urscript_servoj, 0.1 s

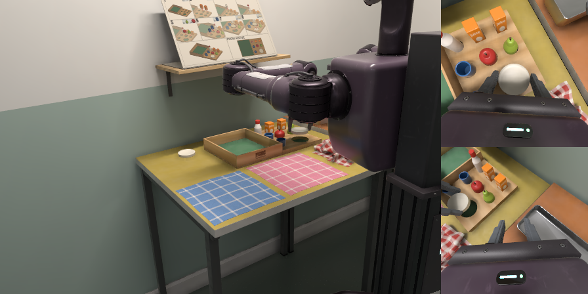R joints 102 49 -106 77 -48 28 69, 657 -203 117, 32 56 -76, 87 -49 0, 41. L joints 94 19 -94 98 -70 -25 147, 550 -30 70, 50 -16 -85, -32 -95 0, 69. Torso joints 599. Base. Camera -700 697 539, 89 -28 -35, -31 -95 -6
servoj([1.7803, 0.8588, -1.8445, 1.3447, -0.8304, 0.4873, 1.1984]) # right
rq_move(161) # right
servoj([1.6364, 0.3250, -1.6410, 1.7101, -1.2284, -0.4289, 2.5741]) # left
rq_move(95) # left
set_torso([0.599])
set_base([0.000, 0.000, 0.0000])

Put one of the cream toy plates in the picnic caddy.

servoj([1.7804, 0.8583, -1.8441, 1.3458, -0.8305, 0.4864, 1.1994]) # right
servoj([1.5970, 0.3077, -1.6645, 1.6811, -1.1817, -0.4650, 2.5474]) # left
rq_move(103) # left
set_base([0.000, 0.000, 0.0002])
